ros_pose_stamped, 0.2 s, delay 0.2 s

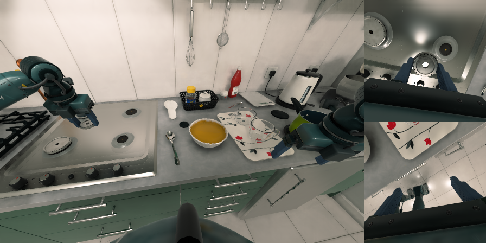R 341 -323 155, 20 -3 -98, -13 -99 0, 110. L 468 384 156, 20 6 -98, 20 -98 -2, 52. Base. Head 2 38. Camera 116 2 451, 79 3 -62, 4 -100 0
right_pose: {position: {x: 0.3409, y: -0.3231, z: 0.1546}, orientation: {x: 0.993, y: -0.065, z: 0.103, w: 0.007}}
right_gripper: {position: 0.1096}
left_pose: {position: {x: 0.4685, y: 0.3844, z: 0.1561}, orientation: {x: -0.990, y: -0.097, z: -0.103, w: 0.019}}
left_gripper: {position: 0.0519}
base: {forward: 0.0000, left: 0.0000, turn_left: 0.000}
head: {pan: 0.037, tilt: 0.665}

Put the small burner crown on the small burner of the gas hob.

right_pose: {position: {x: 0.3407, y: -0.3223, z: 0.1550}, orientation: {x: 0.993, y: -0.065, z: 0.103, w: 0.008}}
left_pose: {position: {x: 0.4683, y: 0.3853, z: 0.1560}, orientation: {x: -0.990, y: -0.097, z: -0.103, w: 0.018}}
left_gripper: {position: 0.0421}
base: {forward: 0.0068, left: -0.0471, turn_left: -0.012}
head: {pan: 0.034, tilt: 0.664}
